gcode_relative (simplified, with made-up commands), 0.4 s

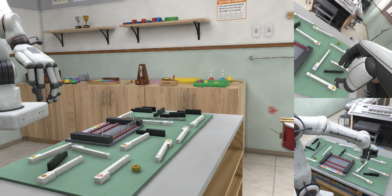R 451 -287 232, 1 0 -100, 93 -37 1, 45, tips 22 32 177, 33 97 178, 9 99 178, -14 57 94, -30 55 85. Base. Camera 1000 -1211 387, -19 97 -17, 98 18 -4

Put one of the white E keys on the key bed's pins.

G91 G1 X0.0 Y0.0 Z0.0 A0.0 B0.0 C0.0 S37.8
M100 (thumb) -0.1 0.6 -0.2
M100 (index) 0.0 -2.3 0.0
M100 (middle) 0.0 -0.8 0.0
M100 (ring) 0.1 0.9 0.0
M100 (little) -0.4 1.1 -0.3
